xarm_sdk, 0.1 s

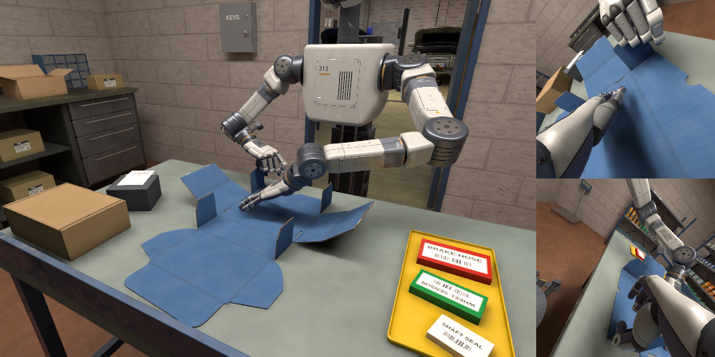R 389 -93 44, 2 26 -97, 8 96 26, 27, tips 17 18 106, 16 77 107, 6 44 74, -10 40 66, -22 39 60. L 528 9 -11, 2 1 -100, -10 100 0, 30, tips 55 -104 74, 26 -142 99, 3 -154 101, -18 -147 94, -40 -123 85. Base. Camera 1185 427 450, -76 -52 -40, -56 83 -1
right.set_servo_cartesian([389.4, -92.8, 43.6, 165.0, -0.2, 175.5])
right.set_gripper_position(243)
right.move_thumb(16.7, 17.7, 106.3)
right.move_index(16.1, 76.7, 107.4)
right.move_middle(6.2, 43.5, 74.5)
right.move_ring(-10.0, 40.4, 66.1)
right.move_little(-21.7, 39.4, 60.0)
left.set_servo_cartesian([527.7, 8.7, -11.2, 179.8, 1.3, -174.4])
left.set_gripper_position(262)
left.move_thumb(55.3, -103.7, 74.1)
left.move_index(25.8, -142.3, 98.7)
left.move_middle(3.1, -154.3, 100.6)
left.move_ring(-18.0, -146.6, 93.9)
left.move_little(-40.3, -123.4, 84.8)
base.move(0.0, 0.0, 0.0)

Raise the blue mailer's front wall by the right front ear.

right.set_servo_cartesian([412.3, -90.6, 57.6, 165.1, -0.1, 175.5])
right.set_gripper_position(247)
right.move_thumb(15.6, 17.7, 106.0)
right.move_index(16.0, 76.8, 107.4)
right.move_middle(6.2, 43.5, 73.8)
right.move_ring(-10.0, 40.2, 66.6)
right.move_little(-21.5, 39.3, 60.0)
left.set_servo_cartesian([526.3, 16.3, -26.4, 175.0, 0.1, -174.3])
left.set_gripper_position(133)
left.move_index(26.8, -143.3, 95.7)
left.move_middle(3.3, -125.9, 123.0)
left.move_ring(-17.5, -145.9, 96.6)
left.move_little(-40.6, -124.7, 83.8)
base.move(0.0, 0.1, 0.0)
